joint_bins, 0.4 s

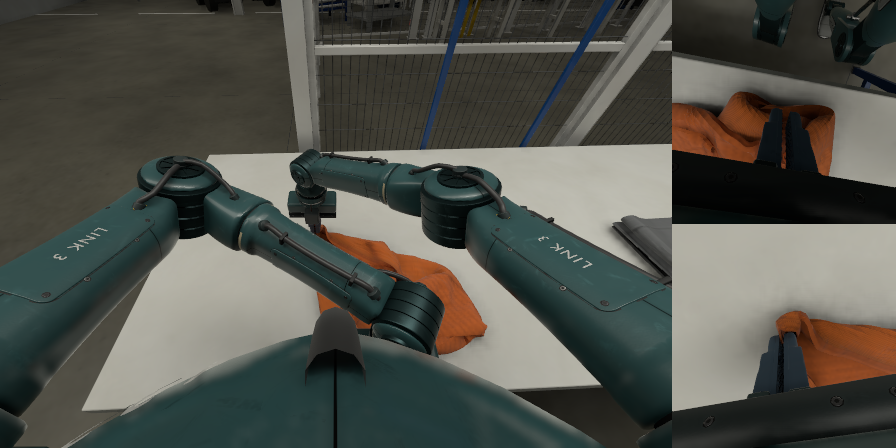R joints 76 -11 -103 38 85 -69 -128, 564 54 838, 11 0 -99, 0 -100 0, 3. L joints 78 -4 -106 114 73 -81 120, 215 -76 884, -1 0 -100, 0 100 0, 6. Torso joints 434. Base. Head 0 48. Camera 108 0 1361, 67 0 -74, 0 -100 0

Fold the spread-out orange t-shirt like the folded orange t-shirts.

130 130 119 137 114 146 143 0 128 123 130 124 130 126 129 7 128 128 128 128 128 128
